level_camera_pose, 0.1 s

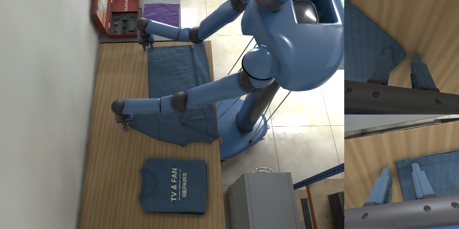R -199 1475 1098, 5 100 0, 100 -5 5, 37. L -295 1475 577, 5 100 0, -100 5 -8, 36. Base. Camera 1499, -3 92 39, 100 3 0
R450869525505600500600495505037 L426869394505600500400505492036 B500500500

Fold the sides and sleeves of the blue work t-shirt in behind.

R450870525505600500600495504037 L426870395505600500400505492036
